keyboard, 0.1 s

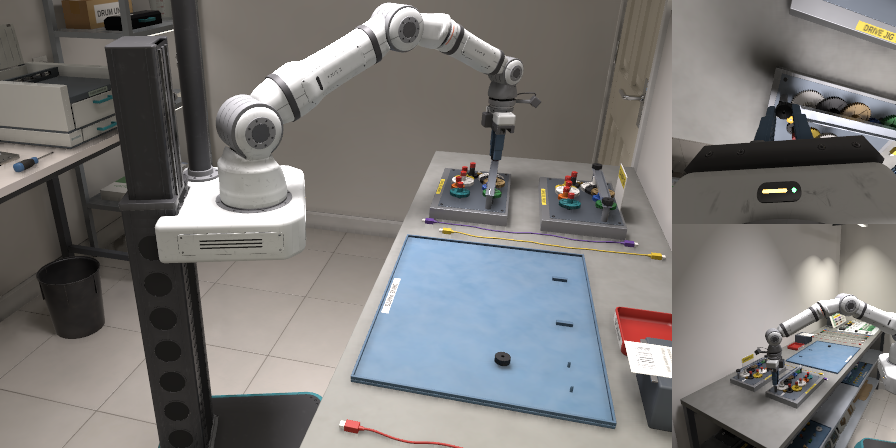R 433 522 1583, -1 100 0, 6 0 -100, 23. Base. Camera 615, 0 42 91, 100 0 0

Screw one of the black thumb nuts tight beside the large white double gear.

> e12 x23
